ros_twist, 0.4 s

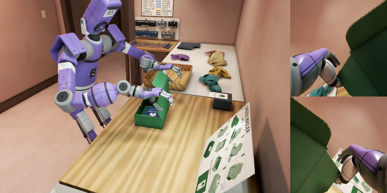R 667 -150 191, 61 21 -77, 72 26 64, 49, tips 11 15 124, 21 79 125, 4 79 125, -12 80 122. L 571 190 191, 63 14 -76, -75 -17 -64, 49, tips 10 -15 124, 21 -79 125, 4 -79 125, -13 -80 121. Base. Camera 1036 -959 701, -46 76 -46, 86 51 -1

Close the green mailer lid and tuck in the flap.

right_twist: {linear: {x: -0.074, y: 0.046, z: -0.012}, angular: {x: -0.05, y: 0.09, z: 0.39}}
right_gripper: {position: 0.050}
right_thumb: {thumb_x: 0.008, thumb_y: -0.002, thumb_z: 0.001}
right_index: {index_x: 0.000, index_y: 0.000, index_z: 0.000}
right_middle: {middle_x: 0.000, middle_y: 0.000, middle_z: 0.000}
right_ring: {ring_x: 0.000, ring_y: 0.000, ring_z: 0.000}
left_twist: {linear: {x: -0.040, y: -0.077, z: -0.012}, angular: {x: -0.02, y: 0.10, z: -0.37}}
left_gripper: {position: 0.050}
left_thumb: {thumb_x: 0.009, thumb_y: 0.002, thumb_z: 0.001}
left_index: {index_x: 0.000, index_y: 0.000, index_z: 0.000}
left_middle: {middle_x: 0.000, middle_y: 0.000, middle_z: 0.000}
left_ring: {ring_x: 0.000, ring_y: 0.000, ring_z: 0.000}
cmd_vel: {linear: {x: 0.000, y: 0.000}, angular: {z: 0.000}}
